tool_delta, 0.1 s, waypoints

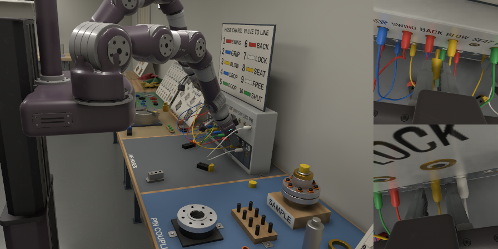R 212 447 1168, 44 82 38, 31 26 -92, 29. L 120 317 1312, 53 83 17, 30 0 -95, 14. Base. Camera 550, 1 31 95, 100 -4 0

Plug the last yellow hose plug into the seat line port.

R517501438 L500516503500500499487 B501501500
